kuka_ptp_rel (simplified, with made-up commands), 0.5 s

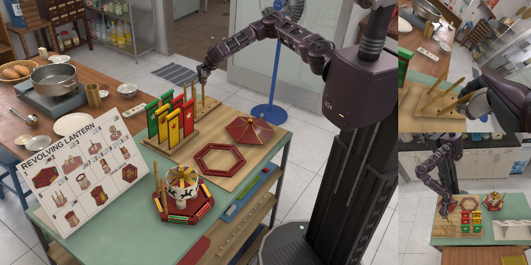R joints 62 96 -85 95 51 -70 102, 323 -608 216, 0 0 -100, 4 -100 0, 7, tips 13 29 104, 20 49 105, 6 48 105, -8 34 52, -18 33 47. Torso joints 780. Base. Camera 894 700 1049, -30 -72 -62, -92 39 0

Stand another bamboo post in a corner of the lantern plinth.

PTP_REL {A1 -1.50, A2 -2.21, A3 2.68, A4 19.39, A5 -6.89, A6 -3.87, A7 0.64}
GRIP(0.0)
